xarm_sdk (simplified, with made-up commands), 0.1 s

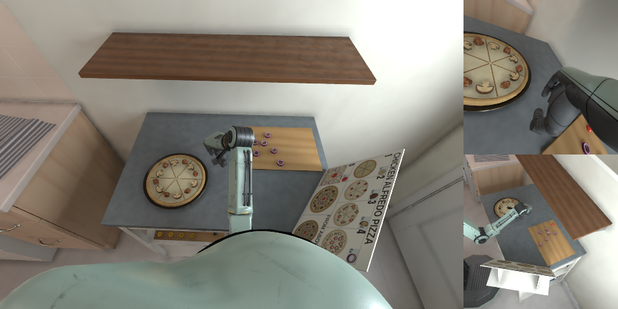R 518 313 58, -1 0 -100, 42 91 0, 20, tips 22 29 129, 23 84 130, 8 53 89, -13 49 80. Base. Head 26 54. Camera 96 32 772, 53 26 -81, 44 -90 0
arm.set_servo_cartesian([517.6, 313.3, 58.1, -180.0, -0.7, 155.4])
arm.set_gripper_position(148)
arm.move_thumb(22.4, 28.9, 128.6)
arm.move_index(22.6, 83.6, 130.3)
arm.move_middle(8.3, 52.5, 89.3)
arm.move_ring(-13.3, 48.6, 79.7)
base.move(0.0, 0.0, 0.0)
head.move(26.1, 53.7)

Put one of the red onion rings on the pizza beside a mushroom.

arm.set_servo_cartesian([561.4, 281.2, 59.0, -180.1, 0.0, 146.4])
arm.set_gripper_position(145)
arm.move_thumb(22.5, 29.7, 128.7)
arm.move_index(22.4, 83.7, 130.2)
arm.move_middle(8.4, 52.5, 89.5)
arm.move_ring(-13.3, 48.8, 79.2)
base.move(0.1, 0.0, 0.0)
